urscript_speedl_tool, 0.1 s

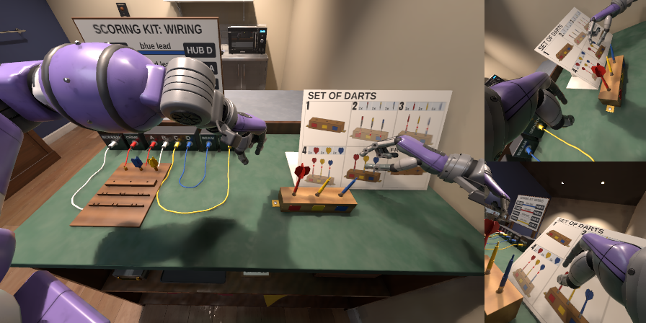R 355 302 343, -53 73 43, -32 -64 69, 10, tips 15 29 124, 15 65 125, 7 44 74, -10 40 66. L 24 262 315, 7 99 12, -72 13 -69, 16, tips 15 -25 124, 15 -68 125, 6 -43 74, -10 -40 66. Base. Head 23 42. Camera 422, 0 67 74, 100 0 0

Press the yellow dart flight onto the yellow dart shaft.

speedl(in_tool([0.000, 0.000, 0.000, 0.00, 0.00, 0.00]), a=5) # right
rq_move(229) # right
set_thumb([0.000, 0.000, 0.000]) # right
set_index([0.000, 0.000, 0.000]) # right
set_middle([0.000, 0.000, 0.000]) # right
set_ring([0.000, 0.000, 0.000]) # right
speedl(in_tool([-0.167, 0.094, 0.032, -0.03, 0.04, -0.01]), a=5) # left
rq_move(213) # left
set_thumb([0.000, 0.000, 0.000]) # left
set_index([0.000, 0.000, 0.000]) # left
set_middle([0.000, 0.000, 0.000]) # left
set_ring([0.000, 0.000, 0.000]) # left
set_base([0.000, 0.000, 0.00])
set_head([0.00, 0.00])
